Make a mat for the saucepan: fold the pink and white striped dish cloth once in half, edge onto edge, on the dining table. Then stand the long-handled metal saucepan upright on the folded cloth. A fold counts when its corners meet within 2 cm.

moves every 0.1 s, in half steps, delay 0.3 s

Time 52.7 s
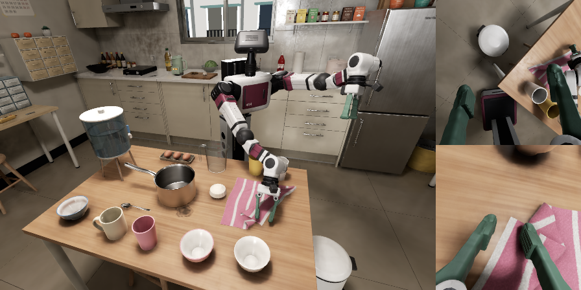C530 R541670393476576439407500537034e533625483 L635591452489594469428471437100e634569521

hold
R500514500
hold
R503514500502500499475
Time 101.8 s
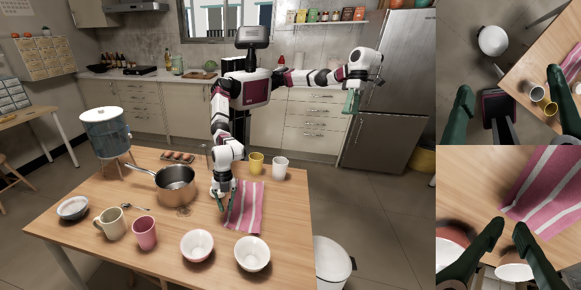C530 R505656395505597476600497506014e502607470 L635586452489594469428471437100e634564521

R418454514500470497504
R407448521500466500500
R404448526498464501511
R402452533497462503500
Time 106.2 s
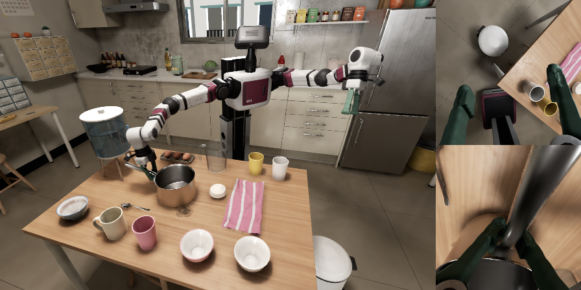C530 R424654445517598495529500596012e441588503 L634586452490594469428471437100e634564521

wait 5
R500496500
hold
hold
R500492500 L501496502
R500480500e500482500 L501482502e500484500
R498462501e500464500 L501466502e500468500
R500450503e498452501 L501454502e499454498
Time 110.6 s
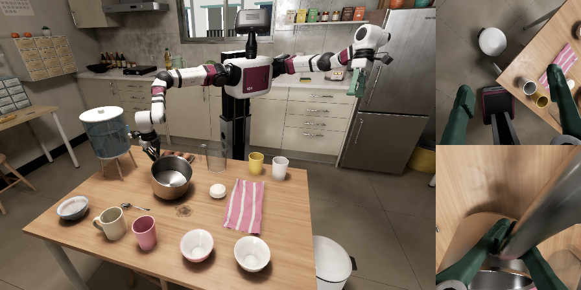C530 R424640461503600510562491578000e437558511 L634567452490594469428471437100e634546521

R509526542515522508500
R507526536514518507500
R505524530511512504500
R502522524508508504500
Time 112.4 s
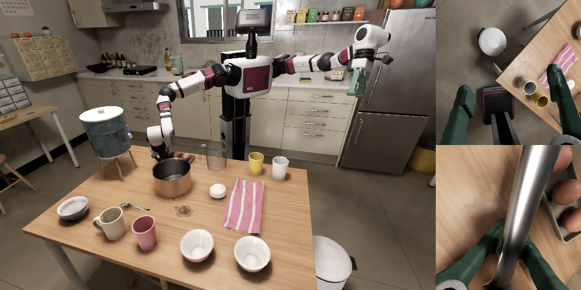C530 R426659483496594533586486549000e436578519 L635568452489594469428471437100e634546521

hold
R500500500500500500540
R500500500500500500540
R500500500500500500540
R500500500500500500540
R500500500500500500540
R500500500500500500535
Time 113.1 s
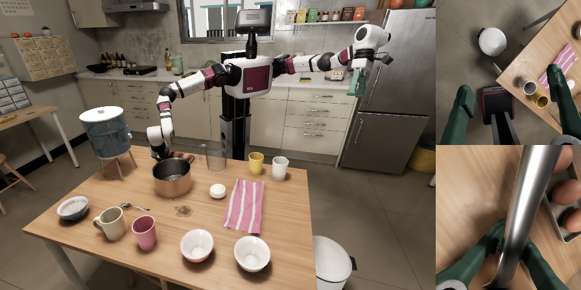C530 R426659483496594533586486549001e436579519 L635568452490594469428471437100e634546521

hold
hold
hold
hold
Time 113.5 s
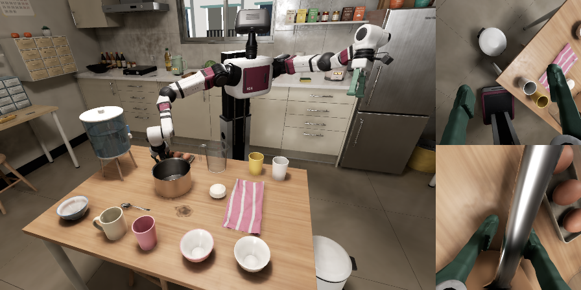C530 R426659483496594534586486549034e436579519 L635568452490594469428471437100e634546521

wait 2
R500496500 L500496500
R500486500e498484501 L500486500e500486500
R498472501e498470501 L500472500e500474500
R500460503e498456501 L501458502e500460500
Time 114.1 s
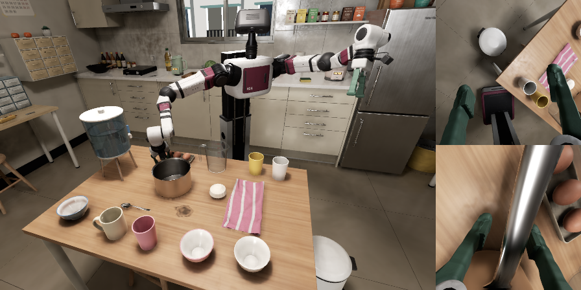C530 R426659483496594534586486549047e436579519 L635568452489594469428471437100e634546521

R501452502e497448500 L501452502e498452501
R501454502e499450498 L500454500e497452500
R500462500e500460500 L500462500e500462500
R500468500e501468502 L500468500e502470499
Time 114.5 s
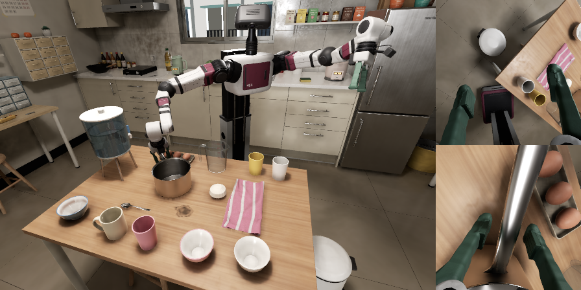C530 R426652483496594533586486549047e436572519 L635560452489594469428471437100e633540521

R500464500e500466500 L500466500e502466499
R500462500e500462500 L500462500e500462500
R500462500e500462500 L501462502e500462500
R500462500e500462500 L501464502e500464500
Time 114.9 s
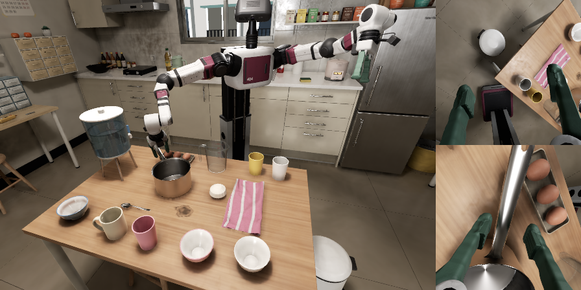C530 R426643483496594534586486549047e436563519 L635552452490594469428471437100e633530521

R500464500e500464500 L500466500e500466500
R500466500e501466502 L500466500e500466500
R500466500e501466502 L500464500e500466500
R500468500e501470502 L500468500e502470499
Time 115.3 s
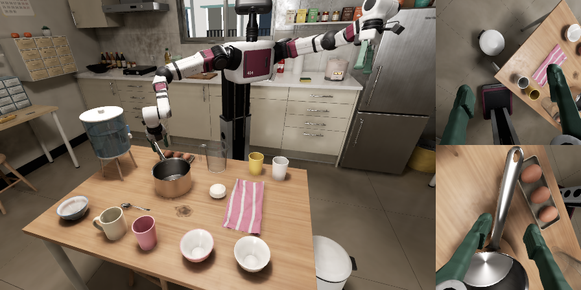C530 R426635483496594533586486549047e435555519 L635543452489594469428471437100e633522521

R501478502e504484505 L500478500e504482499
hold
hold
hold
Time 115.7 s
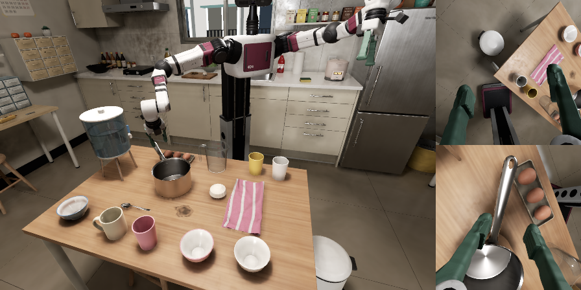C530 R426628483496594533586486549047e436547519 L635536452490594469428471437100e633514521

hold
hold
R507506505497516497500
R518514509496534493500
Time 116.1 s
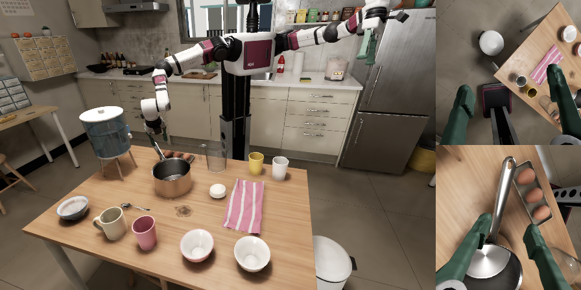C530 R426628483496594533586486549047e436547520 L635536452489594469428471437100e634514521

R527522514497550490500
R533526514498564488500
R533526511498572488500
R533524508501574489500
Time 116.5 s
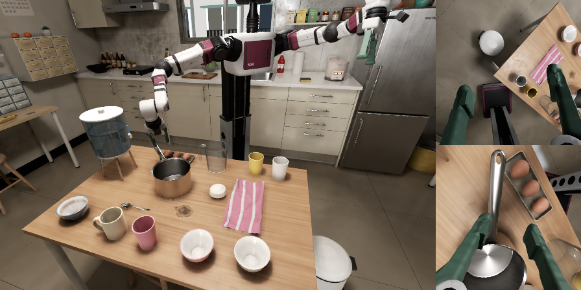C530 R428630484505595532593484534047e436547520 L635536452489594469428471437100e634514521

R529520504504574489500
R526516499504574489500
R523514496505574488500
R519512495507574486500
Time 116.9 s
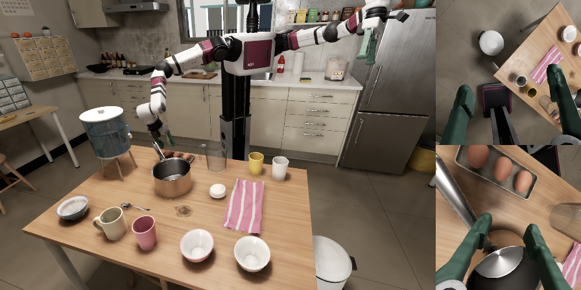C530 R436636486529593522595475481047e436548523 L635536452489594469428471437100e634514521

R514510491508574488500
R508508488508572488500
R502506487510572487500
R498504486511572485500
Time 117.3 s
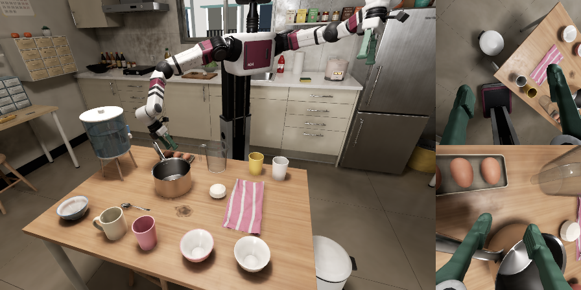C530 R440639485545589505567470432047e435550526 L635536452489594469428471437100e634514521

R493504485513572484500
R487504485511572483500
R481504484511572483500
R477502485511572483500
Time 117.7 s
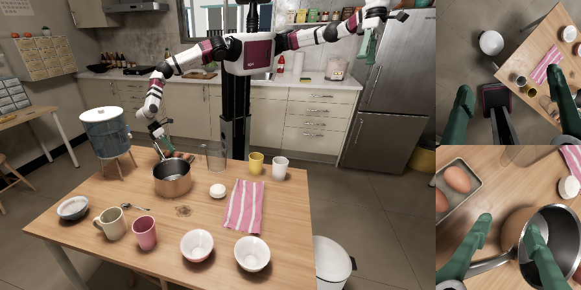C530 R440640482552584484517472405047e435550529 L635536452489594469428471437100e634514521

R474502488510572481500
R468502490510570481500
R464500491510566481500
R465500493509562482500
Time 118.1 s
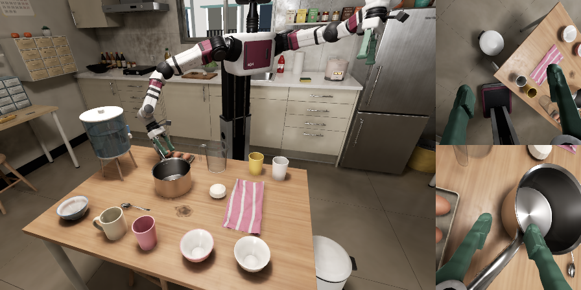C530 R436641479548579463460483410047e435551531 L635536452489594469428471437100e634514521

R472502498506548485500
R482500500502530490500
R492500499502514496500
hold
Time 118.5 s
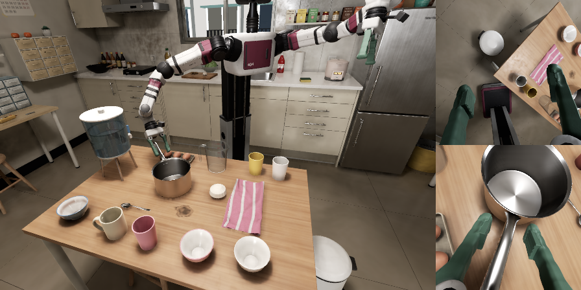C530 R429641477539577449424496435047e434551534 L635536452489594469428471437100e634514521

hold
hold
hold
R500514500
R500528503500500500497
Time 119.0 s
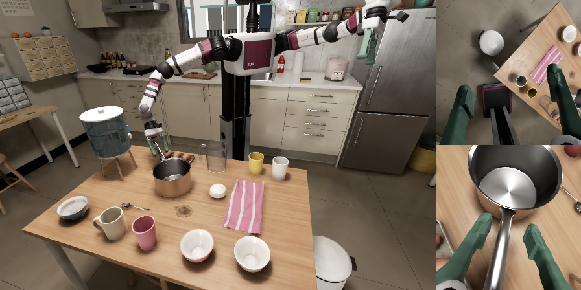C530 R427641477535576445415500447047e434551535 L635536452490594469428471437100e634514521

R500532503
R498532504
R500532503
R500528503
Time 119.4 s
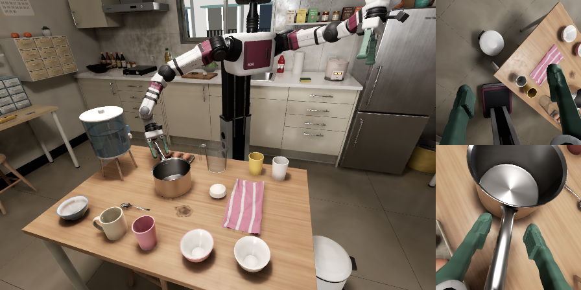C530 R427645477535576445415500447047e436555535 L635536452489594469428471437100e634514521

R498516501
hold
hold
R501500502500500500460
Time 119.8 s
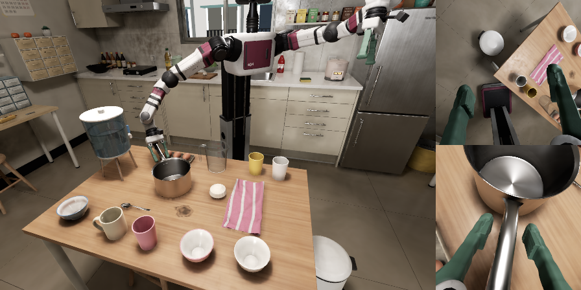C530 R426651478535576445415500447044e439562533 L635536452490594469428471437100e634514521

R500500500500500500460
R500500500500500500461
hold
hold
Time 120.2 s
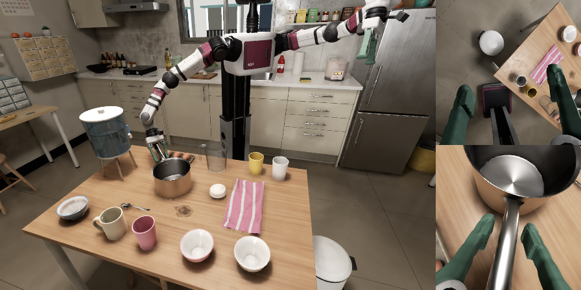C530 R426652478535576445415500447036e440563532 L635536452490594469428471437100e634514521

hold
hold
hold
hold
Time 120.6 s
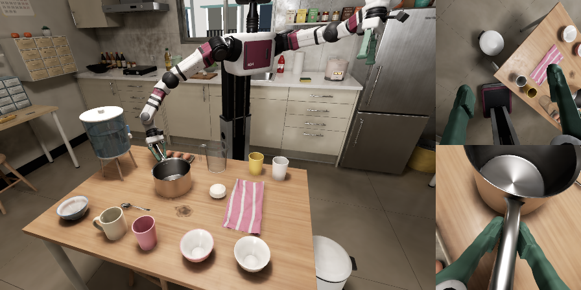C530 R426652478535576445415501447013e440563532 L635536452490594469428471437100e634514521

hold
R498496501
R498480501
R500464500
R504454499
R505456503
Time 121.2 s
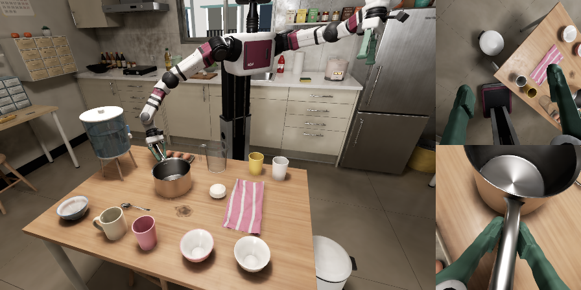C530 R426651478535576445415501447013e440563532 L635536452490594469428471437100e634514521

R504472502
R504486502
L501500502
R501496502495500497500
